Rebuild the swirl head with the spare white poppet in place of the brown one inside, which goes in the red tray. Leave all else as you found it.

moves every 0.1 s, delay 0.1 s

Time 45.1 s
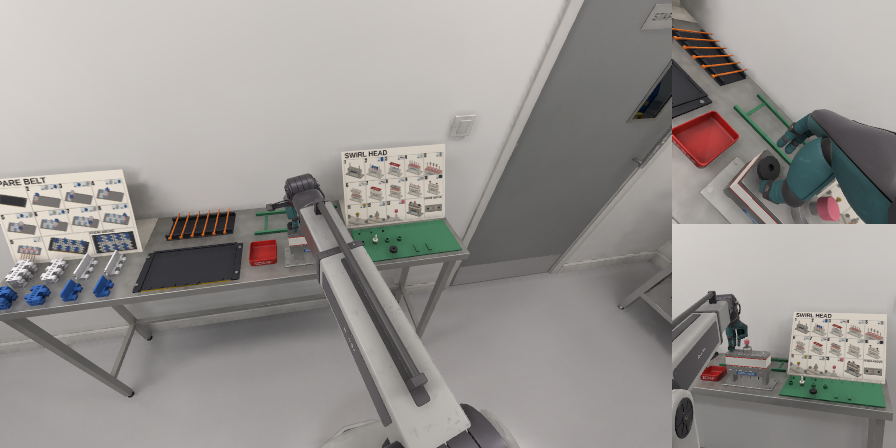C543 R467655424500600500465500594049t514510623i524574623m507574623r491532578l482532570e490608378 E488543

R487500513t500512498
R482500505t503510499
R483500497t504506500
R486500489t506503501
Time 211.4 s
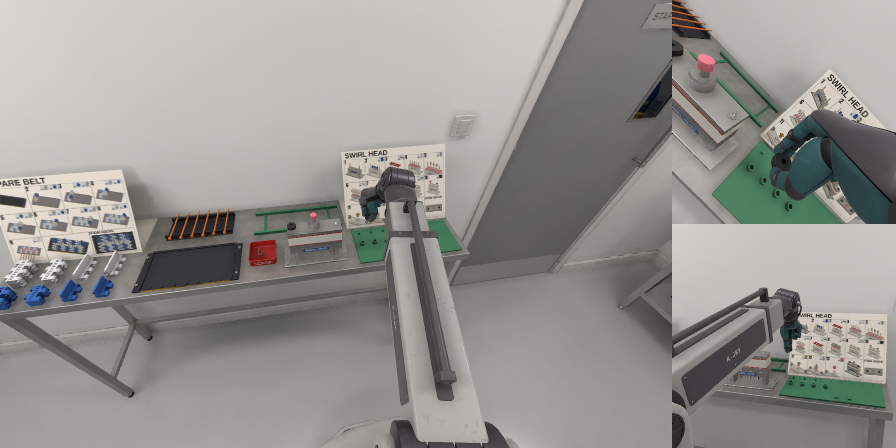C543 R523647423500600500465500594019t514529622i524561623m506565622r492529564l483531557e534602374 E488543

R449497501
R457503501
R474512501
R489516501
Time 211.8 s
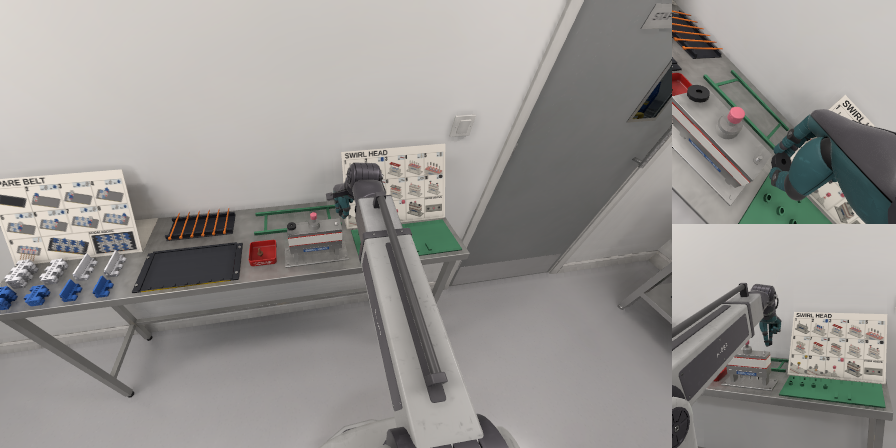C543 R503647423500600500465500594019t514529622i524561623m506565622r492529564l483531557e520602374 E488543

R498512501
R500505500
hold
hold
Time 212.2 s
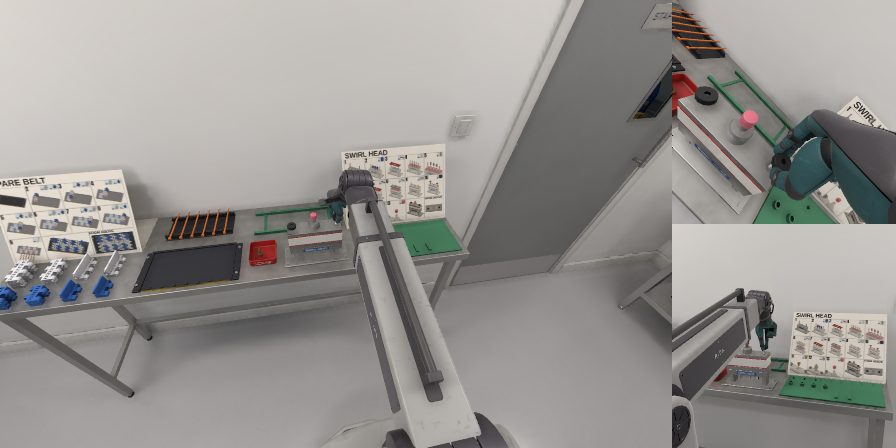C543 R501651423500600500465500594019t514529622i524561623m506565622r492529564l483531557e520605374 E488543

R499502501
R498505501
R499506501
R500505501
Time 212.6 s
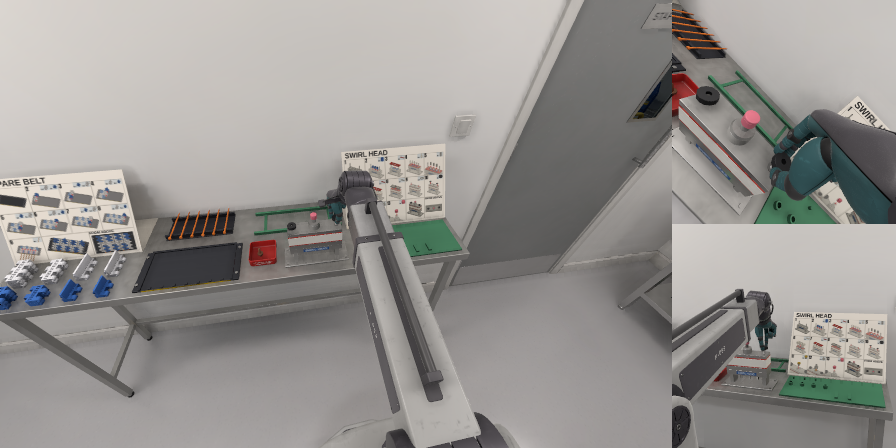C543 R501652423500600500465500594019t514529622i524561623m506565622r492529564l483531557e519606374 E488543

R501503500
hold
R501502501
Rt503520493
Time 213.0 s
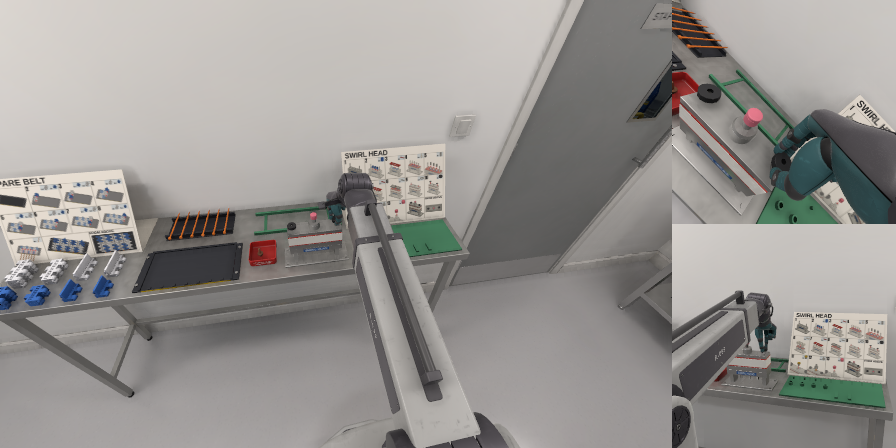C543 R501653423500600500465500594019t514529622i524561623m506565622r492529564l483531557e519607373 E488543

hold
R500501501
R500502501500504500500
R500502502499523500500
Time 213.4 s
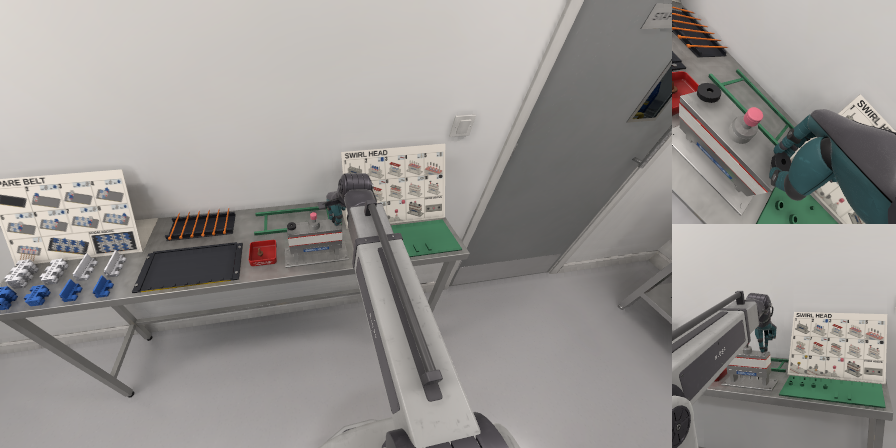C543 R501653423500600500465500594019t515529622i524561623m506565622r492529564l483531557e519607373 E488543

R500501502499543500500
R500501502500554500500
R501501503500557500500
R501501503500557499500
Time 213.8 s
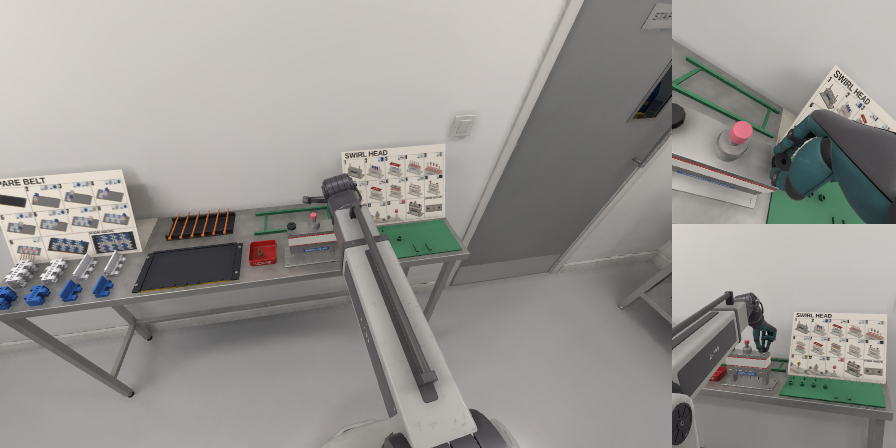C543 R501654423499600500525501597019t514529622i524560622m506566622r492529564l483531557e504607373 E488543

R501500502500554499500t503516495i498494499m500492498r500500499
R501500501500535499500t501505498i499498499m500497499
R501500501500514499500t500499500i500501500m500501500r499500500l499500500
Rr499500500l500500499
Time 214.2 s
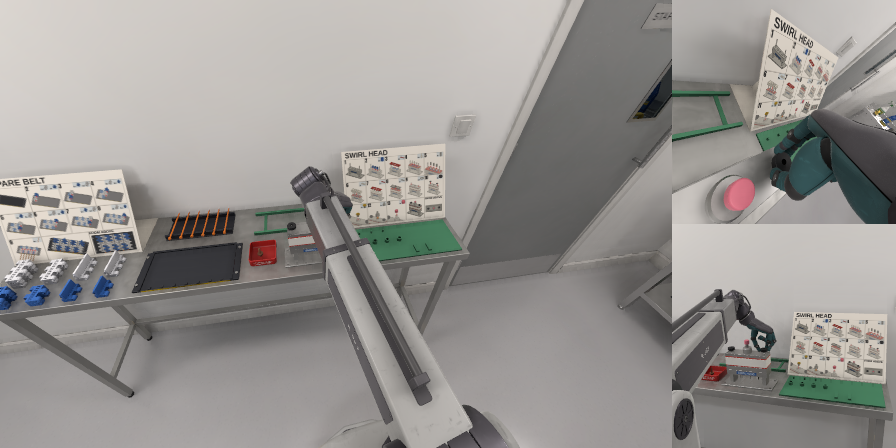C544 R501653423499600501576500565021t513528622i524561623m506566623r492529564l483531557e493607379 E488543

Ri500501500m500501500r500500499l501500500
Rt501500500i500501500m500501500r501500500l501500500
Rt501497500i500503501m500503500
Rt501493500i500509500m500507500r500500503l500500502
Ri500513500m500507500r499499506l500499506
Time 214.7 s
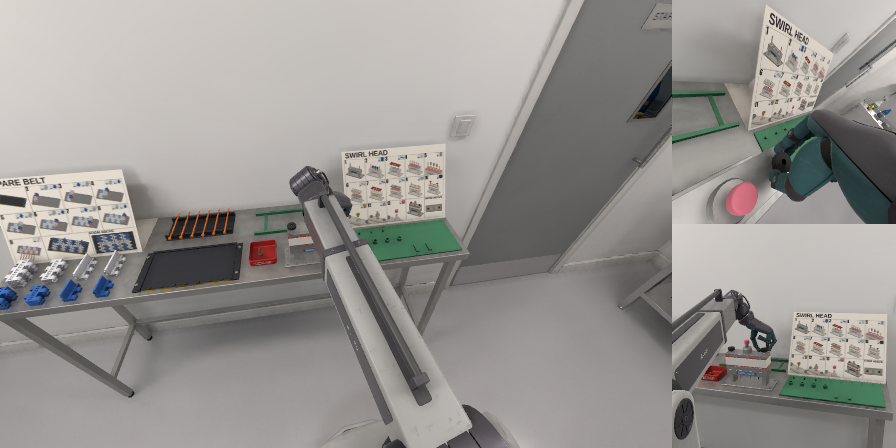C543 R501653424500600500576500565027t514525622i524564623m506570623r493529564l483531556e493607380 E488543

Rt501497500i500509500r499501509l500500510
Ri500503499m500501500l500501510
Rm500499500
R500500501500496500500r500501503l500501505
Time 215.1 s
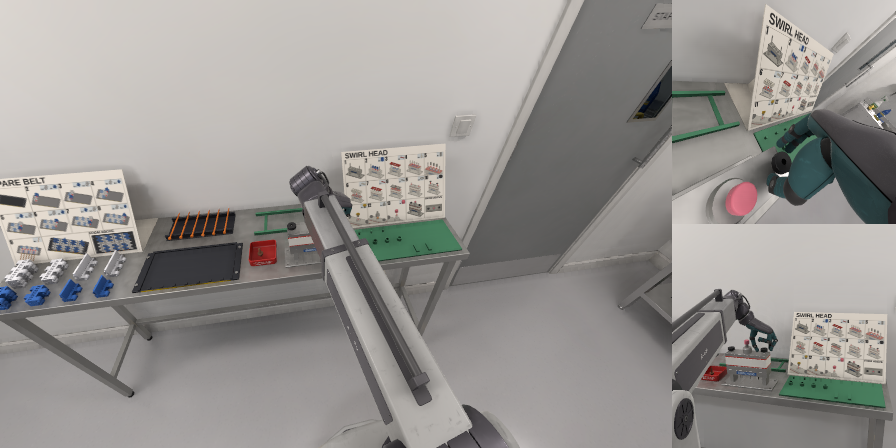C543 R501653424500600500576500565039t515521622i524574623m506575623r492530574l482531566e493607380 E488543

R500500500500477500500r500501503l500501502
R500500500499457500500l500501502
R500500499500446500500l500501502
R500500499500443501500
